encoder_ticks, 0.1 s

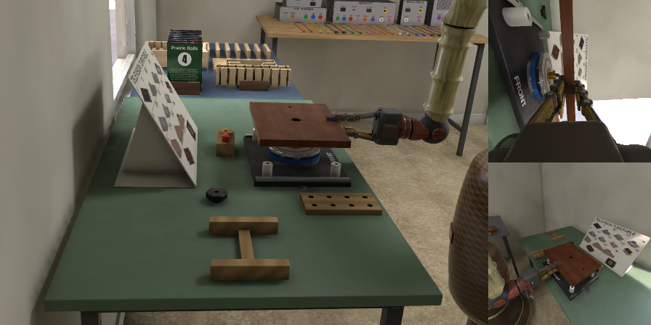R joints 50 13 72 90 -70 -90 -86, 520 -177 109, 94 35 3, -3 0 100, 18. Torso joints 184. Base. Camera 381 1252 577, 23 -89 -38, -96 -27 4
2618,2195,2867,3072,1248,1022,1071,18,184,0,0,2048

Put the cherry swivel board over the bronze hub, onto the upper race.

2620,2216,2870,3054,1242,1012,1071,0,184,0,0,2048
